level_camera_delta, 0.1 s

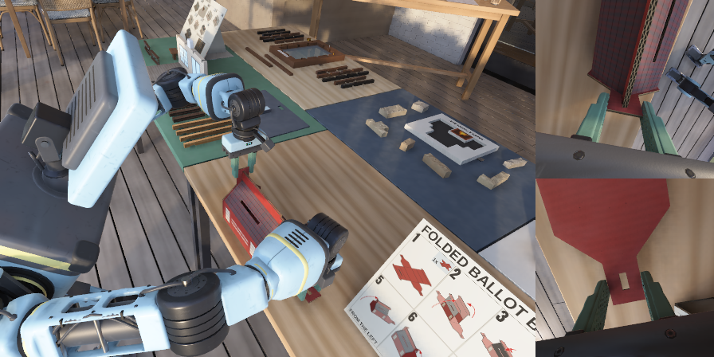R 159 744 467, -1 100 0, 85 0 53, 40. L -24 618 761, -1 100 0, -84 -1 -54, 39. Base. Camera 1587, 5 64 76, 100 -8 0

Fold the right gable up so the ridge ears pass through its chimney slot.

R493462512500500500496 L500501500500500500491 B500500500
